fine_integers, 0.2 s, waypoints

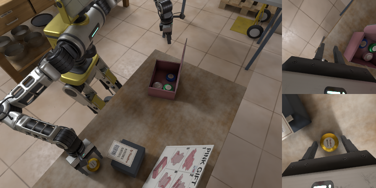R 275 -540 21, 35 -14 -93, -37 -93 0, 78. L 459 236 130, 21 0 -98, 13 -99 3, 30. Base. Camera 552 -661 846, -17 54 -82, 96 27 -2
27487,-54015,2069,29622,-5690,5810,7794,45942,23570,13022,31029,2118,3234,3000,0,0,0

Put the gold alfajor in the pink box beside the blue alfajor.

27618,-54066,1668,29625,-5694,5824,7794,45940,23580,13021,31028,2119,3234,3000,0,-7,-2
